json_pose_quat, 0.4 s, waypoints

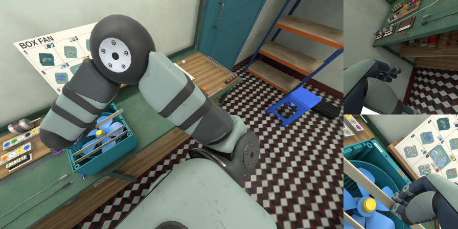R 500 48 185, 10 -1 -100, 99 -14 10, 0, tips 12 34 103, 20 42 105, 5 44 104, -8 36 47. L 140 590 168, 0 0 -100, -63 -78 0, 81, tips 13 10 103, 18 -89 104, 3 -89 105, -11 -90 102. Base. Head -43 57. Camera 104 -44 640, 40 -37 -84, -68 -74 0
{"right": {"position": [0.500, 0.048, 0.185], "rotation": [0.036, 0.753, 0.656, 0.032], "gripper": 0.000, "thumb": [0.012, 0.034, 0.103], "index": [0.020, 0.042, 0.105], "middle": [0.005, 0.044, 0.104], "ring": [-0.008, 0.036, 0.047]}, "left": {"position": [0.140, 0.590, 0.168], "rotation": [0.001, 0.943, -0.333, 0.001], "gripper": 0.081, "thumb": [0.013, 0.010, 0.103], "index": [0.018, -0.089, 0.104], "middle": [0.003, -0.089, 0.105], "ring": [-0.011, -0.090, 0.102]}, "base": [0.000, 0.000, 0.000], "head": [-0.743, 0.999]}

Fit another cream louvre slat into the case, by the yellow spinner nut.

{"right": {"position": [0.506, 0.071, 0.165], "rotation": [0.041, 0.736, 0.674, 0.042], "thumb": [0.022, 0.076, 0.070], "index": [0.011, 0.014, 0.085], "middle": [0.003, 0.022, 0.087]}, "left": {"position": [0.141, 0.589, 0.169]}}
